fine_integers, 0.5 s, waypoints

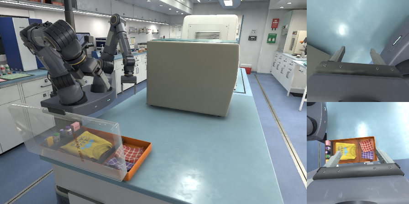R 467 -428 386, 1 59 -81, 100 -1 0, 108. L 285 160 161, 1 -9 -100, -87 -49 4, 79. Base. Camera 948 -1014 579, -35 87 -34, 93 38 2
46736,-42800,38559,-18663,-18564,-6133,10793,28515,15967,16060,26505,-15454,745,7919,0,0,0

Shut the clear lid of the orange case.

46794,-42775,38543,-18664,-18561,-6128,10793,28536,15990,16048,26493,-15448,750,7919,-666,-769,0
